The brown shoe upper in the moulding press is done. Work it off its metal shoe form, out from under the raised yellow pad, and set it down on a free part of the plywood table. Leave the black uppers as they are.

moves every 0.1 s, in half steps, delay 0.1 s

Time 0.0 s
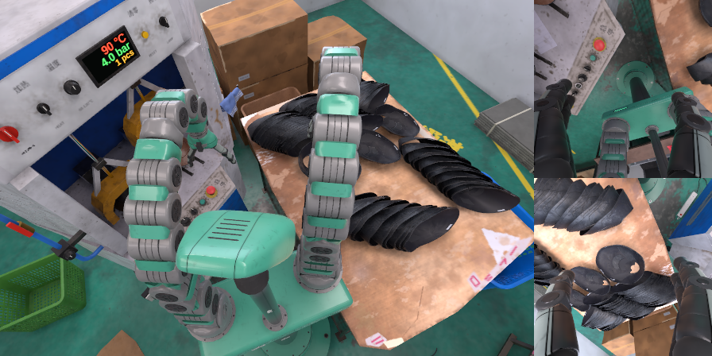C556 R532690420500600500400500507126t500425646i512574647m488574647e522621358 L428697404500600500600500493126t500575645i512426647m488426647e422625341

hold
R494502502498502502500 L494500494500498500500
R482506505498506504500 L486500486500496500500
R462510509496514508500 L467500473500492500500
R442516514492520514500 L448500456500488500500
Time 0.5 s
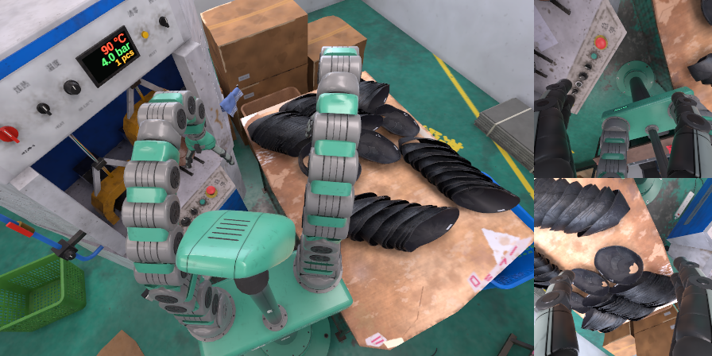C556 R529691421498600499401498511126t500425646i512574647m488574647e522621359 L426697402500600500600500495126t500575645i512426647m488426647e421625340

R429522516491526520500 L436498444500484500500
R423524519491530522500 L432500440500482500500
R419522519491530522500 L430500438498482500500
R419522519491530522500 L428498438498484502500
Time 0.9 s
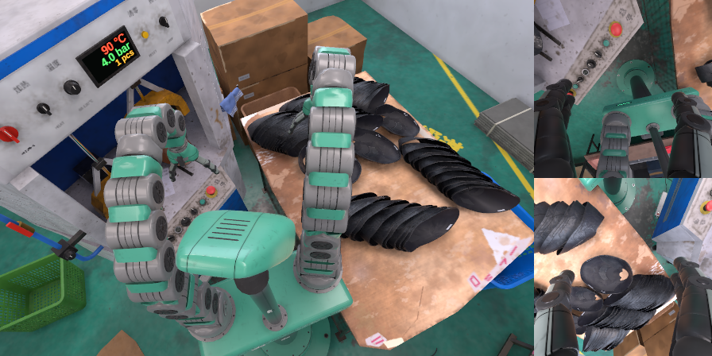C556 R514695425483598494406486530126t500425646i512574647m488574647e520622365 L412697390501600501600499507126t500575645i512426647m488426647e415623329

R419522519491530522500 L430500438498484502500
R419522517491530522500 L430500438500482500500e462498443
R419522517491528522500 L432498440500482500500e462500445
R419524519491530522500 L432500442498484502500e470500453
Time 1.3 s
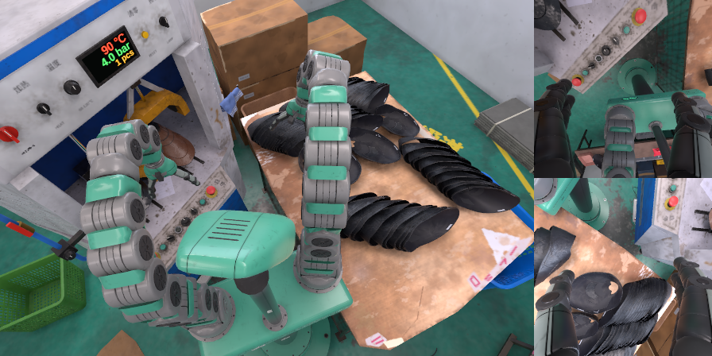C556 R496700428467594492418475551126t500425646i512574647m488574647e519625371 L397697377501600501598499519126t500575645i512426647m488426647e407622316

R419526517491530522500 L444500452498488502500
R419526517491530522500 L463500467498490502500
R419524519491530522500e484518513 L481500483
R419524517489530522500 L492500492
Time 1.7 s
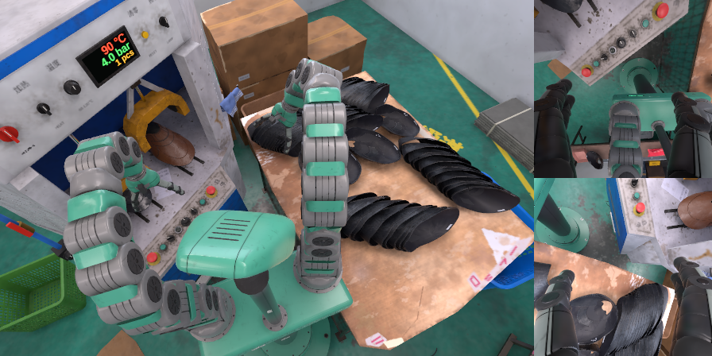C556 R476706433449586495438468571126t500425646i512574647m488574647e516629376 L386697368500600500596500528126t500575645i512426647m488426647e402623308

R419524519491530522500 L498500498500500500500
R419524517491530522500
R418526515491530522500
R419526517491530522500
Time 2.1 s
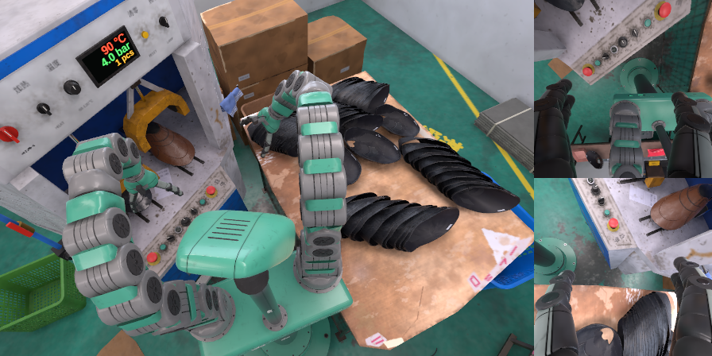C556 R460710437437578500458466584126t500425646i512574647m488574647e514632378 L386697368500600500596500528126t500575645i512426647m488426647e402623307

R419526517491530520500
R418526515491530520500
R419524517493532522500
R417526517493532522500
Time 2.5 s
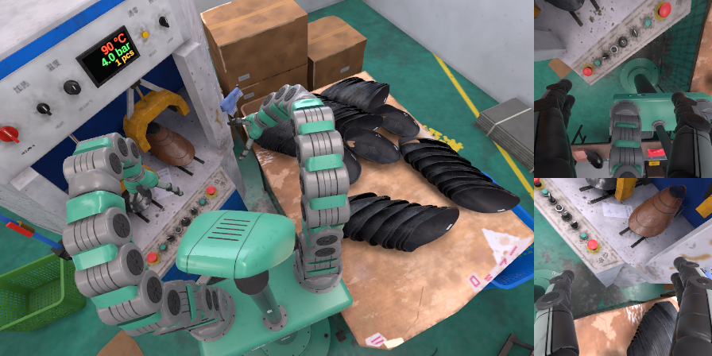C556 R443715441427568510482468593126t500425646i512574647m488574647e512637381 L386697368500600500596500528126t500575645i512426647m488426647e402623307

R416526515491530520500e487530516
R417524517491530520500e489532522
R417524517491532522500e499540532
R416524515493532522500
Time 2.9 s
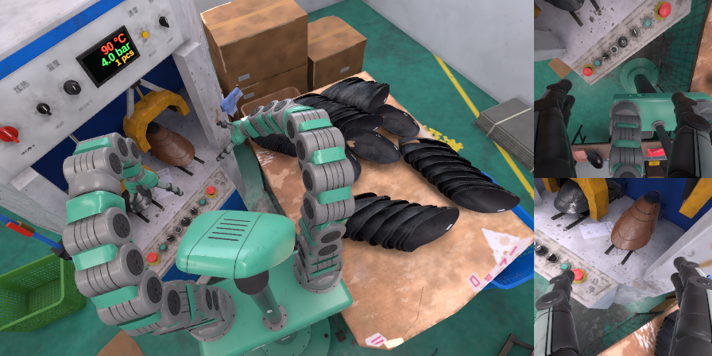C556 R425720445421557522508474596126t500425646i512574647m488574647e509643385 L386697368500600500596500528126t500575645i512426647m488426647e402623307

R428520510495526518500
R446518508494520512500
R458512505496516510500
R462510505498514508500
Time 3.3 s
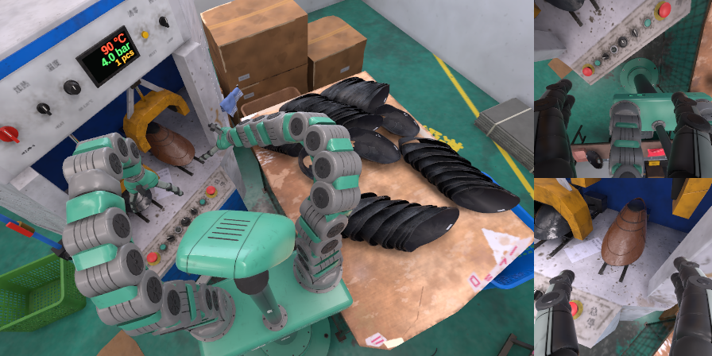C556 R410724448419548534529483594126t500425646i512574647m488574647e512657396 L386697368500600500596500528126t500575645i512426647m488426647e402623307

R460512505496514508500
R458512505496514510500
R458512505496516510500e507600540
R458512507496516510500e487580526
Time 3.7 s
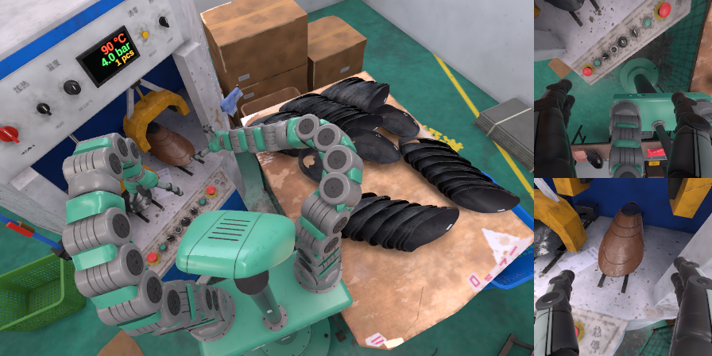C556 R403726450419544539537487592126t500425646i512574647m488574647e515669403 L386697368500600500596500528126t500575645i512426647m488426647e402623307

R454512508496518510500e465552517
R444516510494520514500e442534514
R436516512493522516500e430528510
R446514508494518514500e438522508
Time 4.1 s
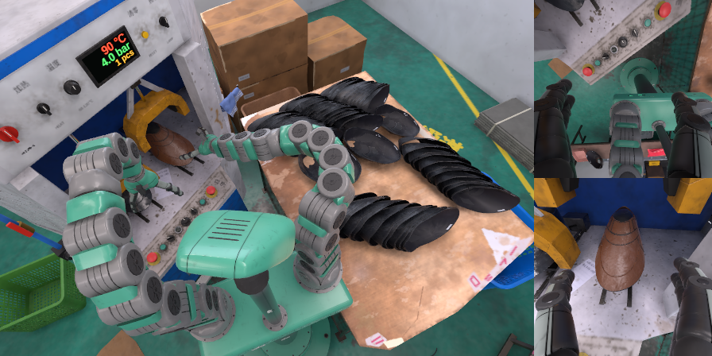C556 R392729452421539548550495586126t500425646i512574647m488574647e508681408 L386697368500600500596500528126t500575645i512426647m488426647e402623307

R464508505498514508500e456514503
R482502501500508504500e478508501
hold
R500500500500500500500
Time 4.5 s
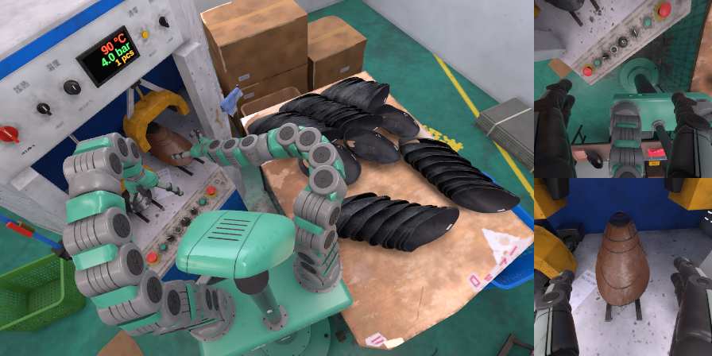C556 R386731453424536554558500582126t500425646i512574647m488574647e498684409 L386697368500600500596500528126t500575645i512426647m488426647e402623307

hold
hold
R490504508e484490501
R475508519500500498500e460478503
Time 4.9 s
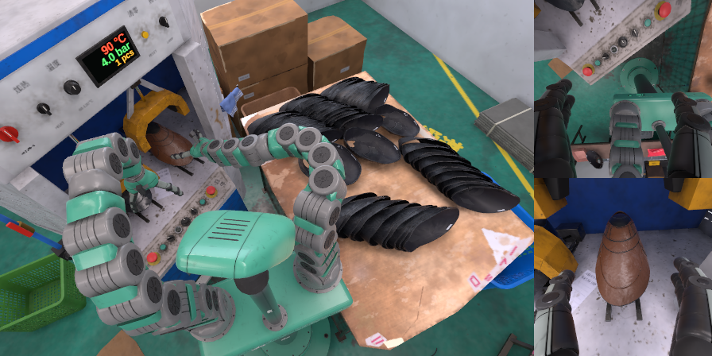C556 R386731454424536553557500582126t500425646i512574647m488574647e498684409 L386697368500600500596500528126t500575645i512426647m488426647e402623307

R451516534498500496500e428468504
R431520544496500496500
R420526551496500494500
R416524557496502494500
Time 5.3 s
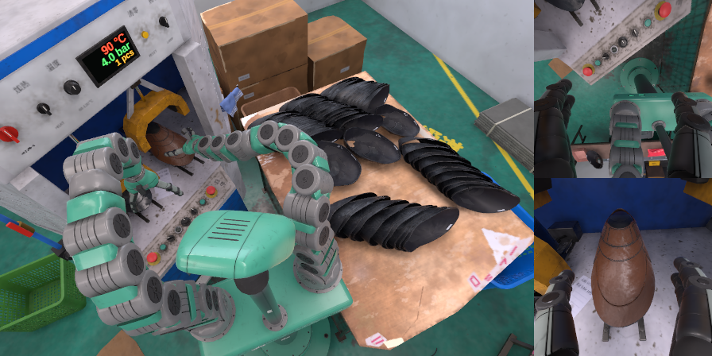C556 R374734462424539552557500582126t500425646i512574647m488574647e485679410 L386697368500600500596500528126t500575645i512426647m488426647e402623307

R414526559496502494500
R412524555498502494500
R420524551498502494500
R431524542t500503500i500498500m500498500
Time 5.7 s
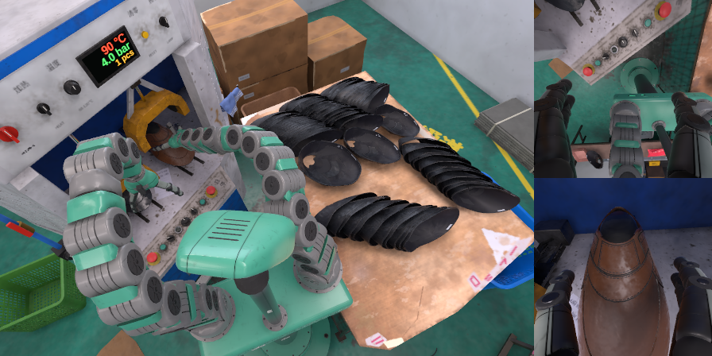C556 R356740473427545551557500582126t500425646i512574647m488574647e459679411 L386697368500600500596500528126t500575645i512426647m488426647e402623307

R449516534t500507503i500495502m500495502
R465510525t500502500i500498500m500498500
R478510515500500500500t500503501i500498501m500498501
R488508508t500514503i500489503m500489503
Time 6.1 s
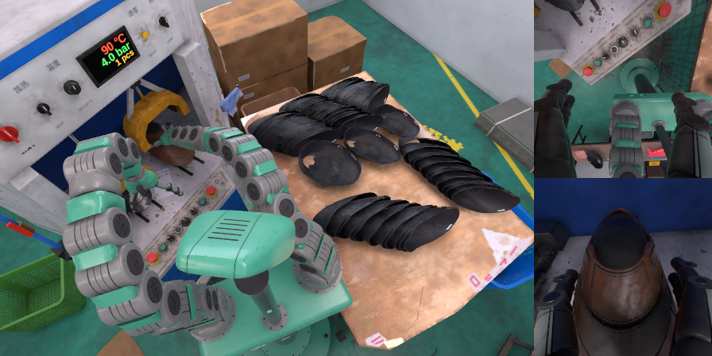C556 R346743480427546551558500582124t500429647i512570648m488570648e444682411 L386697368500600500596500528126t500575645i512426647m488426647e402623307

Rt500501499i500498499m500498499
Rt500509502i500494501m500491502
Rt500523504i500486503m500480505
Rt500534504i500477504m500473505
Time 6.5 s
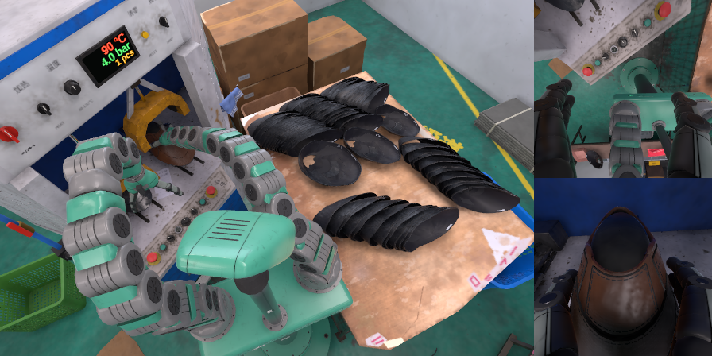C556 R345744481427546551557500582117t500432647i512564649m488569647e442683412 L386697368500600500596500528126t500575645i512426647m488426647e402623307

Rt500533503m500471505
Rt500535501i500480501m500469503
hold
Ri500480501
Rm500469504
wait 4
R500500502
hold
hold
hold
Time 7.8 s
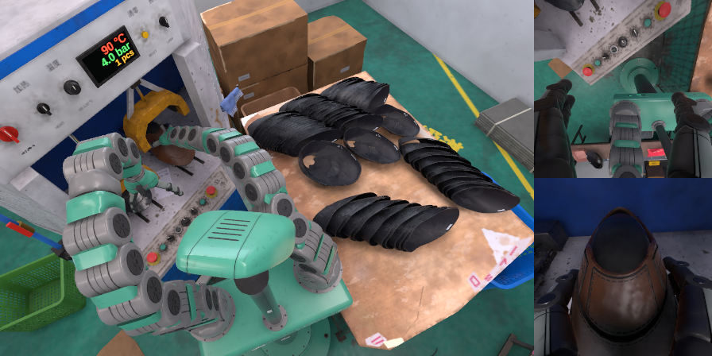C556 R345744481427546551557500582112t500434647i512559650m488568647e442683412 L386697368500600500596500528126t500575645i512426647m488426647e402623307

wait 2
R500496502500500502500
R500490502
R498476502504500506500
R500462502508500512500
R502450498513500518500e536520495
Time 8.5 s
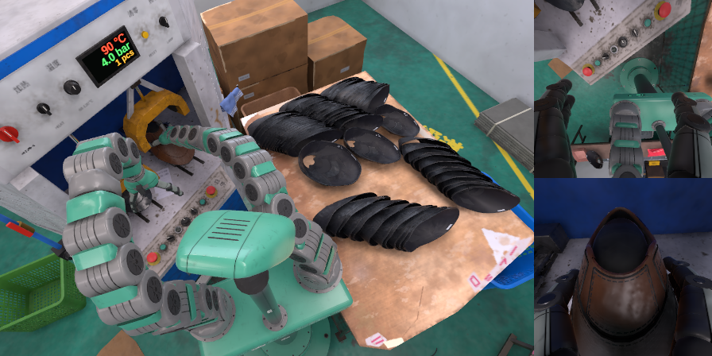C556 R345741481426543552557500582112t500435647i512560649m488568647e443684412 L386697368500600500596500528126t500575645i512426647m488426647e402623307

R506448494515500522500e540522495
R510438488521500529500e550522500
R517424477525500539500e562516508 L500500500
R537426461523498537500e580500513
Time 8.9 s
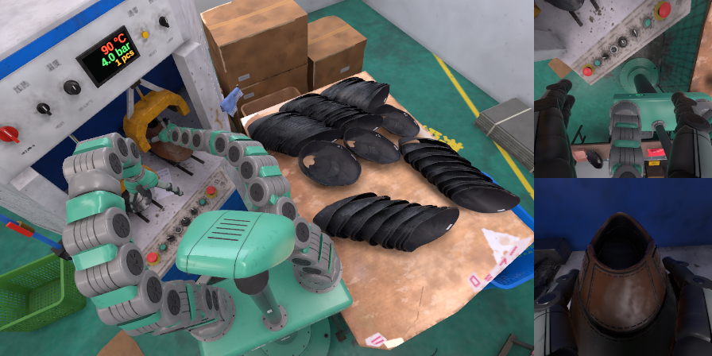C556 R346734482423533555558499581111t500435647i512558650m488567647e449687411 L386697368500600500596500528126t500575645i512426647m488426647e402623307

R558454448513498522500t500533498i500484499m500471500e588486513
R574486447504500508500t500516495i500487497m500485497e588480507
R580496445t500513494i500483494m500485494
R569500456500498498500t500473499i500512497m500489497
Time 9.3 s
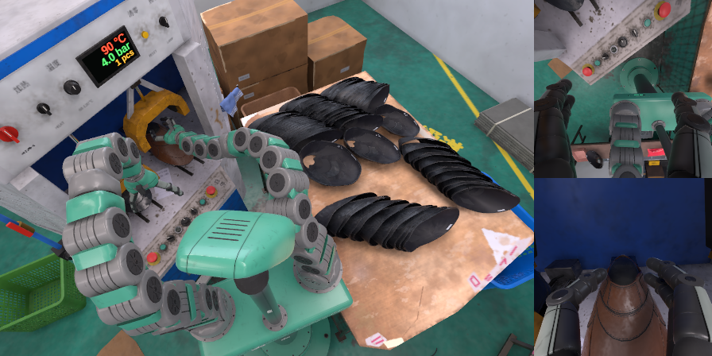C556 R357723472419513558558500581047t500472647i512537649m488535649e466685413 L386697368500600500596500528126t500575645i512426647m488426647e402623307

R537498477t500475501i500511499m500493499
Rt500485500i500506500m500496500
R500506500t500503499i500495499m500496500
Rt500504500i500495500m500496501
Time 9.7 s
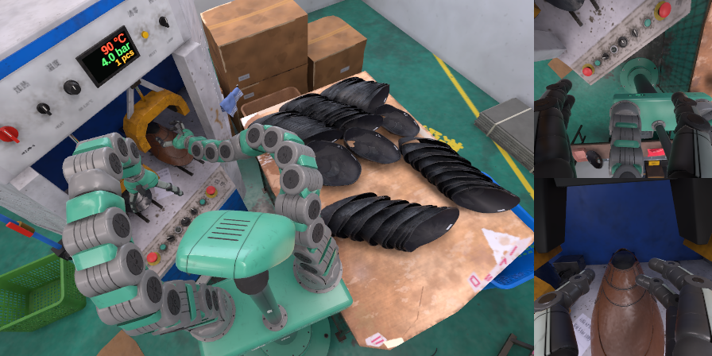C556 R365723466419513557558500582062t500453646i512541647m488524646e475683412 L386697368500600500596500528126t500575645i512426647m488426647e402623307

R500500500500500500500t500505500i500495500m500496500
Rt500505500i500495500m500495500
Rt500505500i500495500m500495500
R500500500t500505500i500495500m500495500
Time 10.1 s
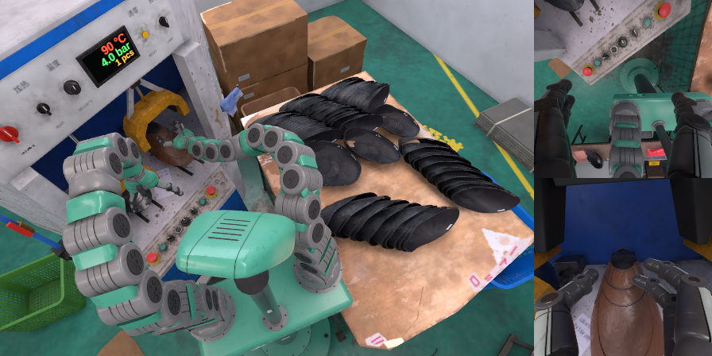C556 R365723466419513557558500582048t500461646i512533647m488518647e475683412 L386697368500600500596500528126t500575645i512426647m488426647e402623307

Rt500505500i500495500m500495500
Rt500505500i500495500m500495500
Rt500505500i500495500m500495500
Rt500505500i500495500m500495500
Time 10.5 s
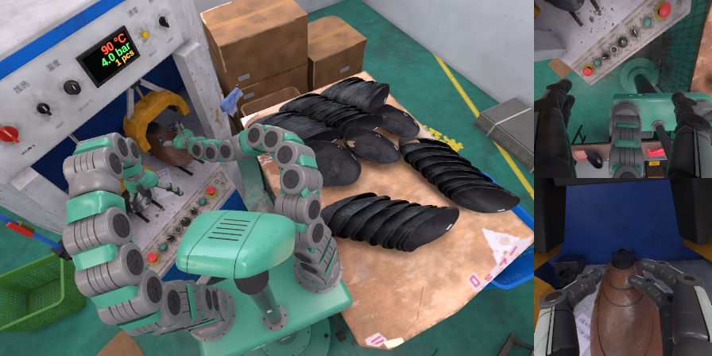C556 R365723466419513557558500582038t500466646i512528647m488513647e475683412 L386697368500600500596500528126t500575645i512426647m488426647e402623307

Rt500505500i500495500m500495500
Rt500505500i500495500m500495500
Rt500505500i500495500m500495500
Rt500505500i500495500
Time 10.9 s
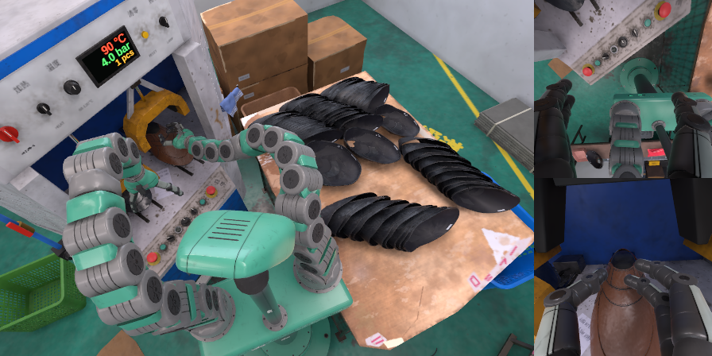C556 R365723466419513557558500582026t500471646i512522647m488508647e475683412 L386697368500600500596500528126t500575645i512426647m488426647e402623307

Rt500505500i500495500
Rt500505500i500495500
Rt500505500i500495500
Rt500505500i500495500
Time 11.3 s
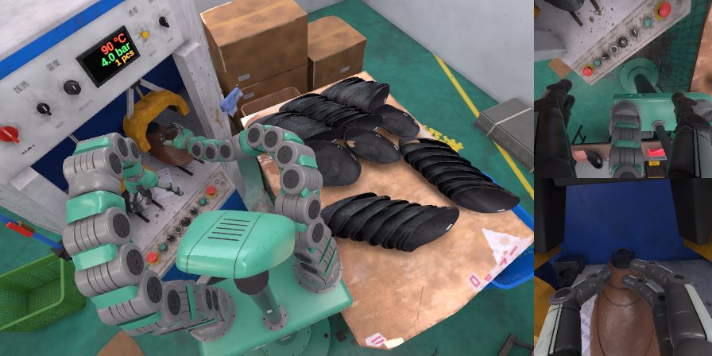C556 R365723466419513557558500582015t500478646i512516647m488504647e475683412 L386697368500600500596500528126t500575645i512426647m488426647e402623307

Rt500505500i500495500
Rt500506500i500495500
Rt500505500i500495500
Rt500506500i500495500
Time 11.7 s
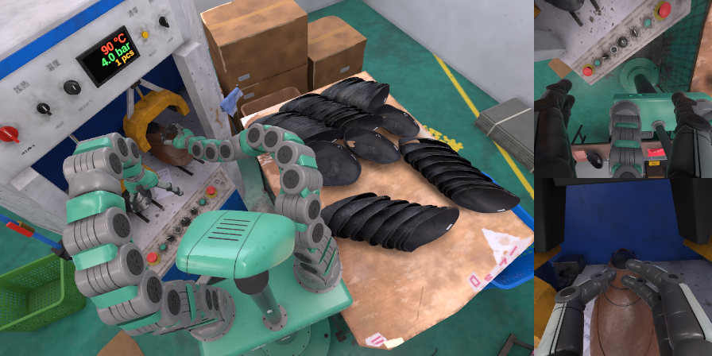C556 R365723466419513557558500582006t500484646i512511647m488504647e475683412 L386697368500600500596500528126t500575645i512426647m488426647e402623307

Rt500498500i500506500m500511500
R496502502498500498500t500490500i500513500m500517500
R490506506498500496500t500485500i500518500m500521500
R486508510496500494500t500483500i500519500m500520500
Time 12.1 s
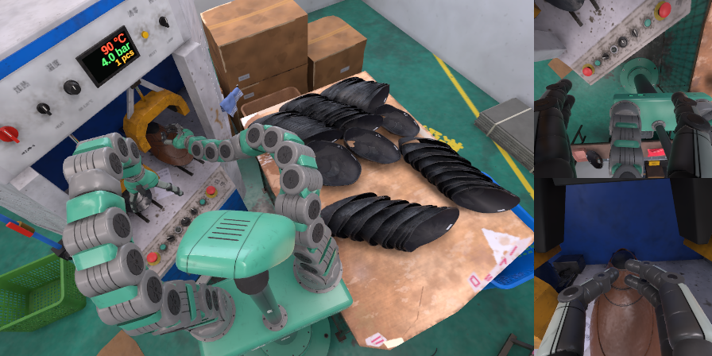C556 R365723466419514557558500582012t500484646i512513647m488512647e475682412 L386697368500600500596500528126t500575645i512426647m488426647e402623307

R482510515494500492500t500482500i500519500m500519500
R481508517494500490500t500482500i500519500m500519500
R476512515494500488500t500482500i500519500m500519500
R476510515494500490500t500482500i500519500m500519500
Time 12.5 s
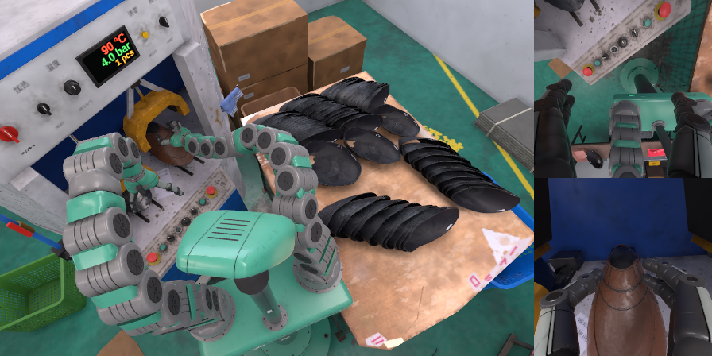C556 R362725469420520556557500582057t500462646i512536647m488536647e470680412 L386697368500600500596500528126t500575645i512426647m488426647e402623307

R479508517494502490500t500482499i500519499m500519499
R478510515494500490500t500483499i500518499m500518499
R478512515494500490500t500481500i500517500m500517500
R479512517494500490500i500512500m500512500
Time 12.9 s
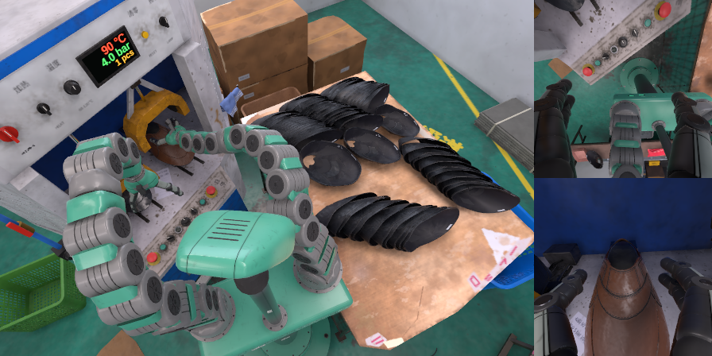C556 R357728472422529555557500582102t500440646i512559647m488559647e462677410 L386697368500600500596500528126t500575645i512426647m488426647e402623307

R479512517494502490500i500509500m500509500
R480510515492500490500t500496500i500504500
R482506513494500492500m500502500
R486506508496500494500
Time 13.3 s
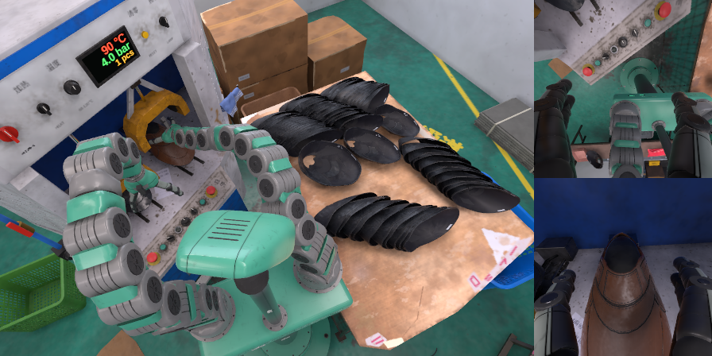C556 R352731476424537553557500582126t500426646i512574647m488574647e454676410 L386697368500600500596500528126t500575645i512426647m488426647e402623307

R492508502498500496500
R498502502t500501500
hold
hold
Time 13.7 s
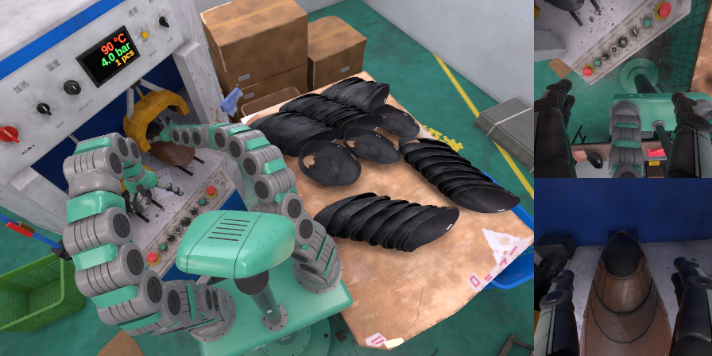C556 R350732477425541552557500582126t500425646i512574647m488574647e450675409 L386697368500600500596500528126t500575645i512426647m488426647e402623307

hold
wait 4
Re492490496
hold
hold
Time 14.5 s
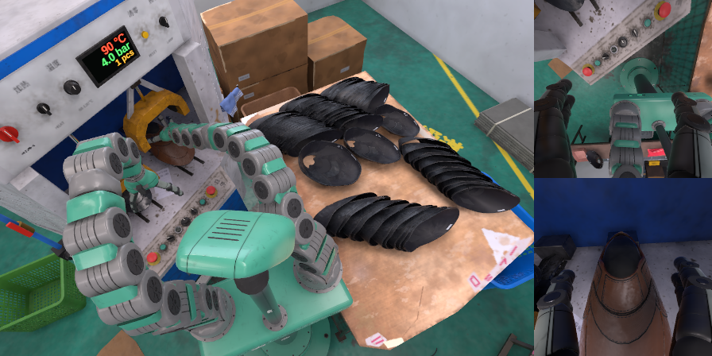C556 R351731477425540553558500582126t500425646i512574647m488574647e450675409 L386697368500600500596500528126t500575645i512426647m488426647e402623307

L500500500
Re492494494
hold
hold
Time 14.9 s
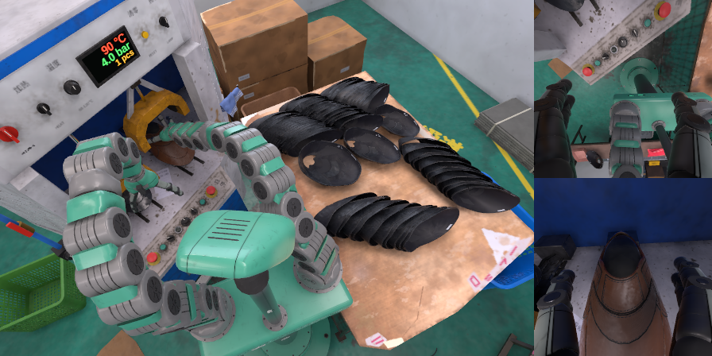C556 R351731477425540553558500582126t500425646i512574647m488574647e448673408 L386697368500600500596500528126t500575645i512426647m488426647e402623307

hold
R498504502
R494510504
R486520508
R482528513
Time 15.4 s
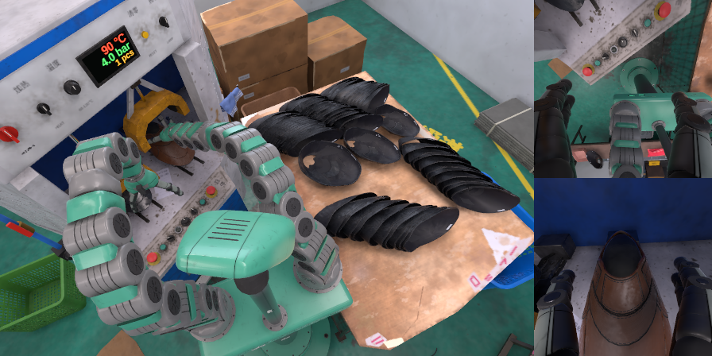C556 R350733478425540552557500582126t500425646i512574647m488574647e447675409 L386697368500600500596500528126t500575645i512426647m488426647e402623307

R480532513
R480532513
R484530511
R490526508t500502500i500497500m500497500
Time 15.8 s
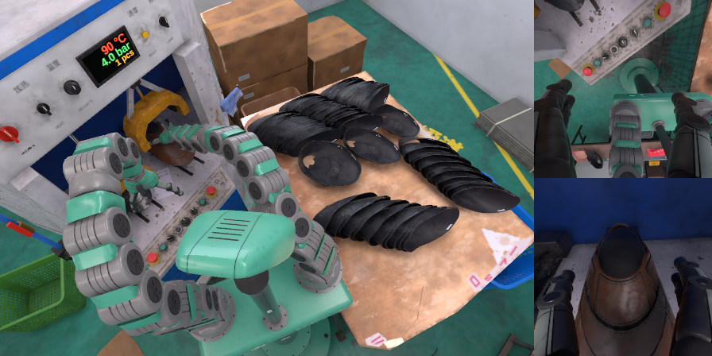C556 R346739480425541552557500582126t500425646i512574647m488574647e444681411 L386697368500600500596500528126t500575645i512426647m488426647e402623307

R492518506t500507502i500495502m500494502
R496510504t500501500i500499500m500499500
R498504502t500507502i500494502m500494502
Rt500516504i500487503m500487503
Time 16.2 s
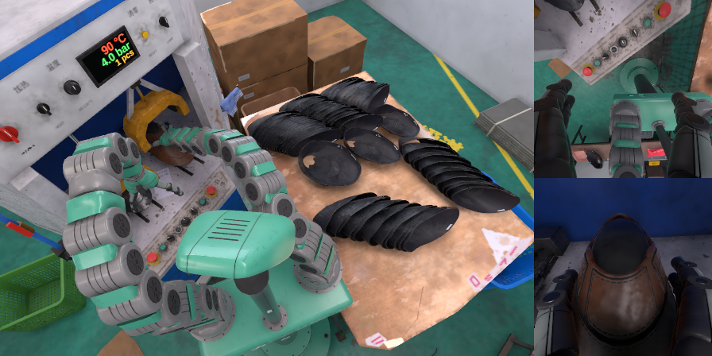C556 R344743481425541552557500582124t500429647i512571648m488570648e443685412 L386697368500600500596500528126t500575645i512426647m488426647e402623307

Rt500523505i500482504m500482504
Rm500483504
Rt500529503i500484502m500474504
Rt500531503i500483502m500472504
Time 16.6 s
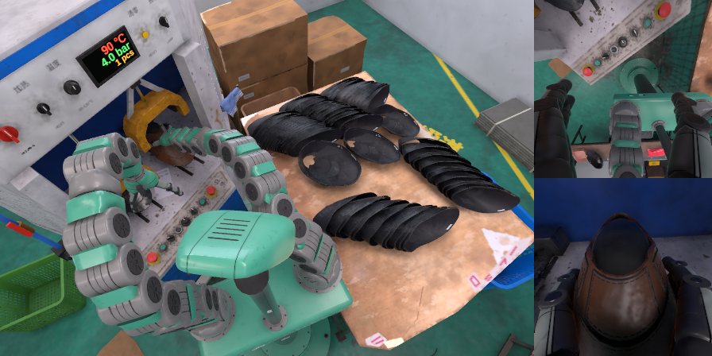C556 R344743481425540552557500582110t500435649i512559651m488568648e442686412 L386697368500600500596500528126t500575645i512426647m488426647e402623307

Rt500532501i500481501m500470503
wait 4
R500498502
R500496502
R500492502
